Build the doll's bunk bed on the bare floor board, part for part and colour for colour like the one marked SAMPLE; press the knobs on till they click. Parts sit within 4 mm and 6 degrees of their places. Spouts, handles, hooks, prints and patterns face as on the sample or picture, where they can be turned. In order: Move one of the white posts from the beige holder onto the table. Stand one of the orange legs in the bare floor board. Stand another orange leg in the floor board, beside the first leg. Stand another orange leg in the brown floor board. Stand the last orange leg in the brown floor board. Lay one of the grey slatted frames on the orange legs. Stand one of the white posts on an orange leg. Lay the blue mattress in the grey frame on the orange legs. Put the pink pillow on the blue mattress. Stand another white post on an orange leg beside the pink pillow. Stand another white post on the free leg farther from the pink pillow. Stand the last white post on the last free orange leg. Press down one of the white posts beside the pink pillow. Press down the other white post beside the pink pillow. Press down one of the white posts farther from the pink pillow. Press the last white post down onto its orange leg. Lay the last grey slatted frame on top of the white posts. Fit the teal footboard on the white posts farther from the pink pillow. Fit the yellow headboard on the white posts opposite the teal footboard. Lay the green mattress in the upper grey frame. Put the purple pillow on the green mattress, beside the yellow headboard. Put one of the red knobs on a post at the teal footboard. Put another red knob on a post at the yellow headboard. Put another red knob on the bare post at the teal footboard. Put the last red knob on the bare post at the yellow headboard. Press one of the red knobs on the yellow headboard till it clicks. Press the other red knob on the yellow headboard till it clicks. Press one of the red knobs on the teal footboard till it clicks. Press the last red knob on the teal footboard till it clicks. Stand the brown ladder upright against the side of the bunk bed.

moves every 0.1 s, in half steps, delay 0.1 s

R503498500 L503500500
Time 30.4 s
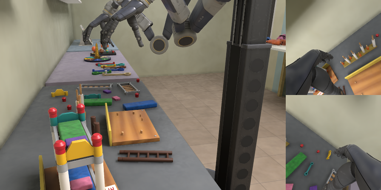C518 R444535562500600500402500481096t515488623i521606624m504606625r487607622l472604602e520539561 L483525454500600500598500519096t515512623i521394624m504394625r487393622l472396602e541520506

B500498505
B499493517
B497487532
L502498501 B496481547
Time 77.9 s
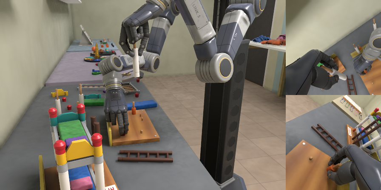C518 R481598446506600498517497402013t515532624i524559626m507561625r489543556l478542551e506556540 L494530431501600500597499523009t514465624i523441625m505440625r490457556l478458550e558545442

R499496502t500496500i500505500m500504500 L533548452500526500500
R499482502t500497500 L532546457500524500500
R499462502t500499500i500505500m500503500r500500503l500499503 L527538465499520502500
R497436503500502500500t500499500r500499503 L519528475499516502500
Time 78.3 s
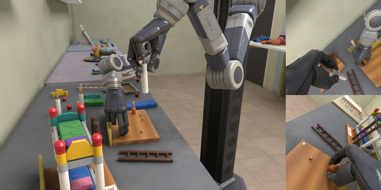C518 R481595446506600499517498402021t515528624i524564626m507565625r489543556l478542551e505555539 L501540421501600500600499505009t514465624i523441625m505440625r490457556l478458550e567550443

R495414503500504500500r500498507l501498506 L513516485500510500500
R480404504500508500500r500499504l501499503 L507506495
R465404507502514501500t500498500i500501500m500502500l501498504
R450410509502520501500r500500502l501499503
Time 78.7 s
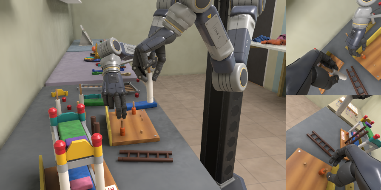C518 R477577446505600498513498401024t515528624i524567626m507566625r490541562l478540556e501552536 L503543418500600500600500499009t514465624i523441625m505440625r490457556l478458550e569550443

R436420513500526503500
R426430515500532503500r500500502 L500498503
R420438516503534503500r500500502l500500501
R417448516503534503500
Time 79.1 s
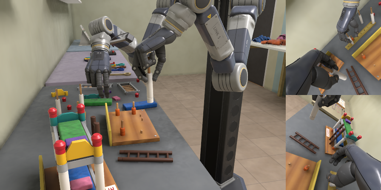C518 R463561449503600498492499400026t515526624i524567626m507568625r490541564l479539559e495546533 L503543418500600500600500499009t514465624i523441625m505440625r490457556l478458550e569550443

R416460515502534504500
R423486515502532504500r500499501
R433516513500528503500
R448544511502522501500
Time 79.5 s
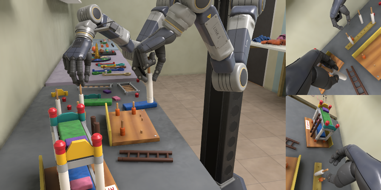C518 R445555451501600500468500405026t515526624i524567626m507568625r490540565l478539559e490541532 L503543418500600500600500499009t514465624i523441625m505440625r490457556l478458550e569550443

R464560508502516501500
R479570506500510503500
R488576505499506502500
R492576503499504502500
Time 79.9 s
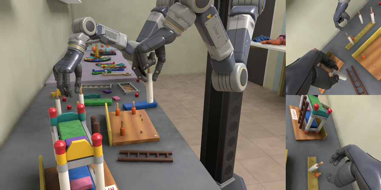C518 R437569453500600500457500410026t515526624i524567626m507568625r490540566l478539559e492545534 L503543418500600500600500499009t514465624i523441625m505440625r490457556l478458550e569550443

R496572502
R500558503
R503542503500500500500
R502522501
